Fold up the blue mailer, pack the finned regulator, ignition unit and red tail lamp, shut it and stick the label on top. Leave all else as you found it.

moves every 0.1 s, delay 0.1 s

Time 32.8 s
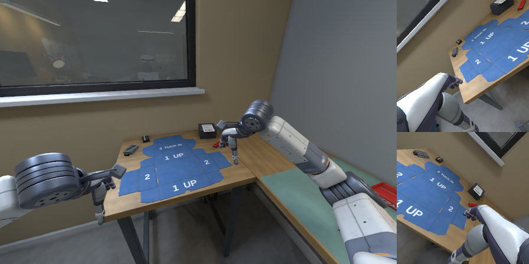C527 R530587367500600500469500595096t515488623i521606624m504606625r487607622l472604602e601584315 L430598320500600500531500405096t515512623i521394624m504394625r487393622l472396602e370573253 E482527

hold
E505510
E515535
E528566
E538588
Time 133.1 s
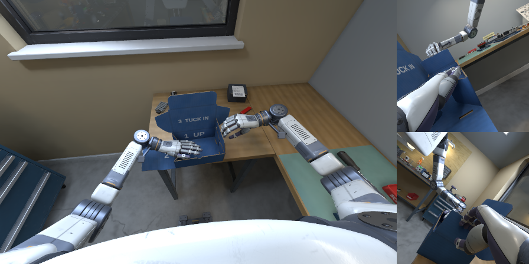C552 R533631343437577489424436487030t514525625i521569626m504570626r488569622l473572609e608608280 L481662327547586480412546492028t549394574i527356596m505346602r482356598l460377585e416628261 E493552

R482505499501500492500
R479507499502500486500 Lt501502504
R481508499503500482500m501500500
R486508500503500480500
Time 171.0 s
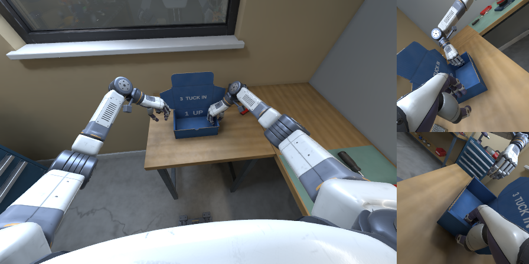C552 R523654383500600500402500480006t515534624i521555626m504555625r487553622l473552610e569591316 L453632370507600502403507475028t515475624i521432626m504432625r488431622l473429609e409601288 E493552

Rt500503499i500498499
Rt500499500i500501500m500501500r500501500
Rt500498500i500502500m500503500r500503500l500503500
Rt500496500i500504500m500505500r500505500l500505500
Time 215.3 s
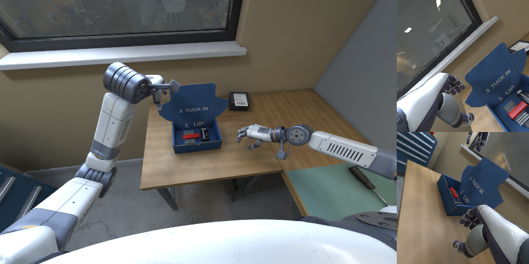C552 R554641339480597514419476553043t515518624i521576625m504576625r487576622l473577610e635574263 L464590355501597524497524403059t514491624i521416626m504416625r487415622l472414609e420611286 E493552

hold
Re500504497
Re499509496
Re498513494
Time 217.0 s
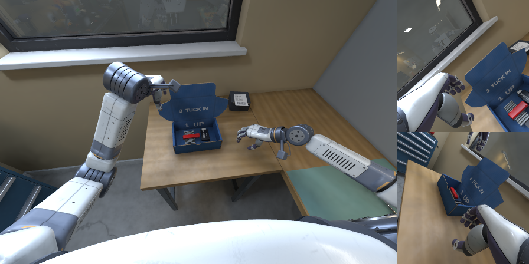C552 R554641339480597513419476553043t525522625i521583625m504579626r487577622l473578609e631589255 L464590355501597524497524403059t514491624i521416626m504416625r487415622l472414609e420611286 E493552

Rt518562457i504542478m501558476r496555480l489535484
Rt490550463i502520485m501535478r497541478l491533478
Rt486528478i501505495r499516488l496518486
Rt490510493i500503496m500505495r499508492l499508491
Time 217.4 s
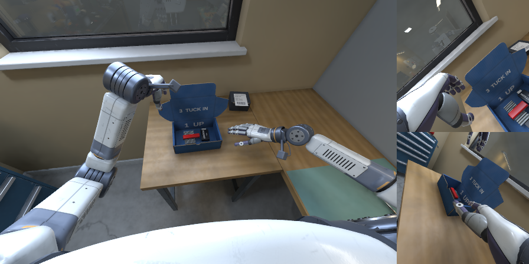C552 R554641339480597513419476553035t568593581i526638603m504648607r483637606l462614594e631589255 L464590355501597524497524403059t514491624i521416626m504416625r487415622l472414609e420611286 E493552

Rt495503499i500504495
R490504499t496501502r500504496l499502498 L508494506500498500500t501495500i500510500m500505500r500505500l500505500e500489510
R473510498 L523483517500495500500e503469527
R458516496t499501500 L534476530500492500500t500495500i500505499m500505500r500505500l500504500e506452539
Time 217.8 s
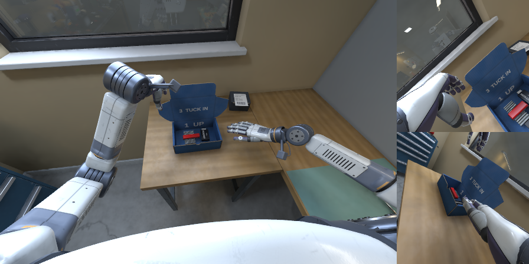C552 R553641339480597513419476553029t556603575i526643598m504653602r482644598l460623585e631590256 L465589355501597524498524403056t515490624i521419626m504417625r487417622l473416609e420610287 E493552

R455517497t501500499 L534480539500491500500t500496500i500502499m500505500r500505500l500504500e507448537
R463518497 L530488543500491500500t500496500i500501500m500504500r500505500l500504500e508449531
R479518498 L526495543500492500500t500496500m500503500e509453525
R492519498t499500500 L518505533501495500500t500494499i500503500m500501500e506468515
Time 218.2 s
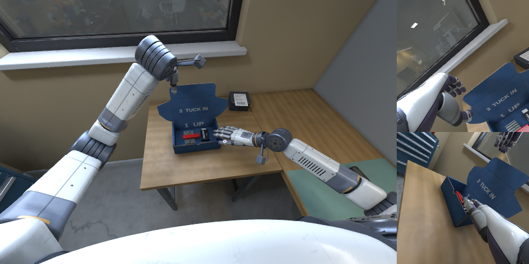C552 R537648337480597513419476553029t556604575i526643597m504653602r483645598l460623585e622603259 L478581369497597524509524403044t515484624i521425625m504424625r487424622l473422609e423590301 E493552

R499520499 L509517517t500498500i500500501e501491504
R500520500 L503528505500500499500t500494499i500503499m500502500
R500520499 L499532500500500499500t500501501i500499500m500500501
R500516500 L499525499
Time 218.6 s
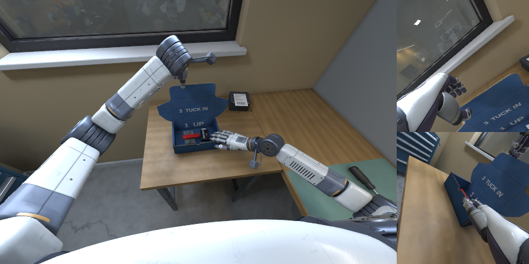C552 R535656337480597513419476553029t555604575i526643597m504653602r483645598l460623585e619607258 L482587378496597524514524404037t515479624i521427626m504426625r487425622l473423609e424584304 E493552

R501511499i501499501 L500513499m500499500
Rr499498503l500501499 Lt500501500
Ri502498503r499497504
Ri503498503l500499501
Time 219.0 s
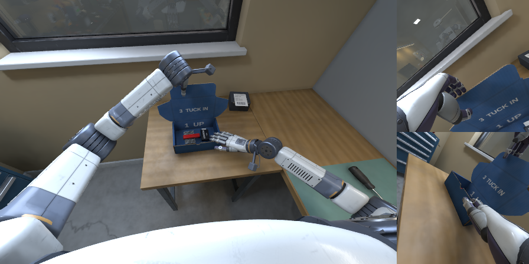C552 R535658337478596515420473553031t555604575i525646593m504653602r483648593l460624584e619608258 L483593378497597524514524404040t515480625i521426625m504425625r487425622l473423609e423588303 E493552

Ri503497504r499494507
Ri503496506r499494507l500498502
Ri502495506l500499501 L500500502
Ri502494507r498494506
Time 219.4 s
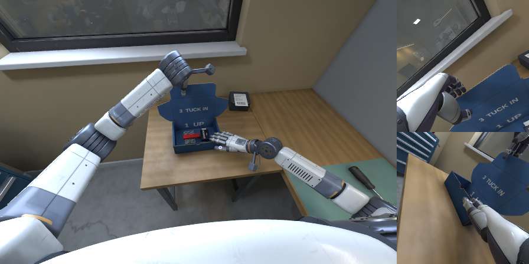C552 R535658337478596516420473553032t555604575i526647592m504653602r483647595l460624584e619608258 L483593378497597524514524404040t515480625i521426625m504425625r487425622l473423609e423588303 E493552

Rr498494506 L500500502
Ri503493508r498495506l500499501
hold
R502508498i503493508r498495506
Ri503493508l501499501 Lt500495500i500505500m500505500r500506500l500505500
hold
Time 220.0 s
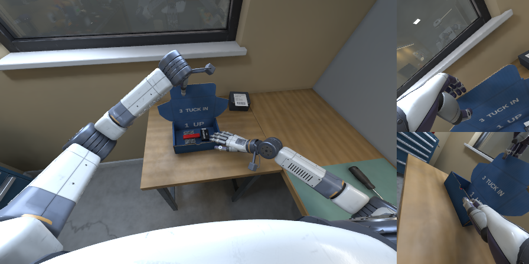C552 R534658338477596516420472553030t555604575i526644595m504653602r483645597l460623585e619608258 L482593378497597524514524404040t515480625i521426625m504425625r487425622l473423609e423588303 E493552

R503509498497500497500 Lt500495500i500505500m500505500r500506500l500505500
R503509498i503493508r498495506 Lt500495500i500505500m500505500r500506500l500505500
Rl500499501 Lt500496500i500505500m500505500r500506500l500505500
Rr497495505 Lt500495500i500506500m500505500r500506500l500505500
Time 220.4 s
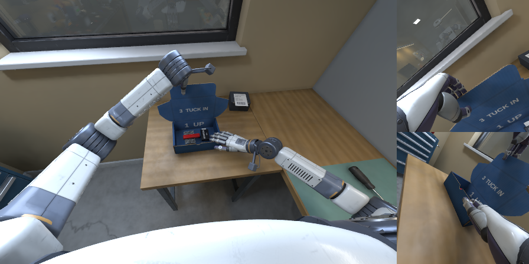C552 R534658338477596516420472553030t555604575i527644596m504653602r483645597l460623585e619608258 L482593378497597524514524404027t515474625i521432626m504432625r487433622l473430609e424588303 E493552

Rr497494506l500501500 Lt500495500i500506500m500505500r500506500l500505500
Rl500500501 Lt500495500i500506500m500505500r500506500l500505500
Ri503492508l500500499 Lt500495500i500506500m500505500r500506500l500505500
Rl500501499 Lt500495500i500506500m500505500r500506500l500505500
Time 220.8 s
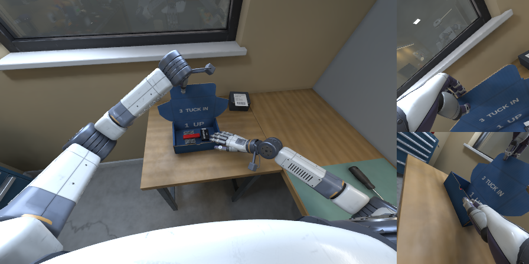C552 R534658338477596516420472553030t555604575i527644596m504653602r482644598l460623586e619608258 L482593378497597524514524404014t515468625i521440626m504438625r487441622l473436609e424588303 E493552

Ri503493507l500499500 Lt500495500i500506500m500505500r500506500l500505500
Rl500500499 Lt500495500i500506500m500505500l500505500
Rr497496504 Lm500505500r500502499l500505500
Rl500500501 Lt500498499m500501500r501502499l500507500
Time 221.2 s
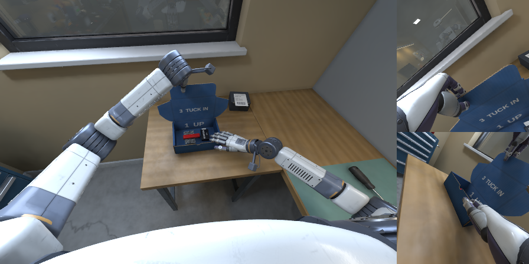C552 R534658338477596516420472553029t555604575i527643597m504653602r482644598l460622585e619608258 L482593378497597524514524404003t515463625i521447626m504445626r487447623l473443609e424588303 E493552

Rl500500501 Lt500490497i499506498m500501499r501503499l500506500
Rr498496504 Lt502482493i499509496m500502498l501502499
L501501501501499500500t502477491i499510496m500504498l501503499
Rl500501499 L501503495508499501500i499509496r500503499
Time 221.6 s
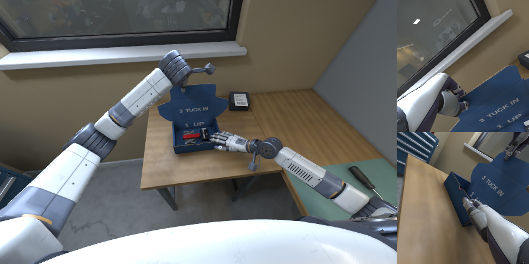C552 R534658338477596516420472553030t555604575i527643597m504653602r482644598l460623585e619608258 L483593378497597524514524404000t515463625i521450626m504447624r488448622l472447610e424588303 E493552

Rr498496505 L502504488515500502500m500502499l501502499
Rl500499500 L503506484518500503500l502504499
Rr497496505l500499501 L503508484519499503500l502504499
L502510487519499502500l502504499
